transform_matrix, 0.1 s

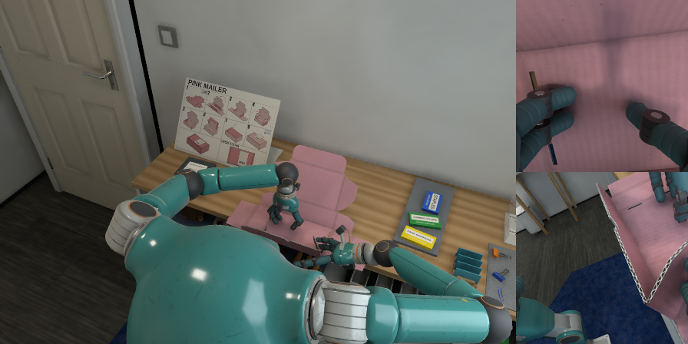R 351 -81 888, 0 89 -46, 94 -16 -31, 126, tips 0 -75 146, 12 75 146, -12 74 147. L 477 48 839, 7 1 -100, -18 -98 -2, 42, tips 0 29 144, 12 -29 147, -12 -31 146. Base. Camera -424 -283 1890, 68 33 -65, 42 -91 -1
right matrix: 0.352 0.936 -0.002 0.351 0.431 -0.160 0.888 -0.081 0.831 -0.313 -0.460 0.888; gripper: 0.126; thumb: 0.000 -0.075 0.146; index: 0.012 0.075 0.146; middle: -0.012 0.074 0.147
left matrix: 0.982 -0.178 0.071 0.477 -0.179 -0.984 0.008 0.048 0.068 -0.020 -0.997 0.839; gripper: 0.042; thumb: 0.000 0.029 0.144; index: 0.012 -0.029 0.147; middle: -0.012 -0.031 0.146
base: 0.000 0.000 0.000

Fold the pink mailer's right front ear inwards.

right matrix: 0.351 0.936 -0.003 0.338 0.431 -0.159 0.888 -0.066 0.831 -0.313 -0.460 0.880
left matrix: 0.981 -0.181 0.070 0.476 -0.182 -0.983 0.012 0.049 0.066 -0.024 -0.998 0.828; gripper: 0.043; thumb: 0.000 0.030 0.146; middle: -0.012 -0.030 0.147
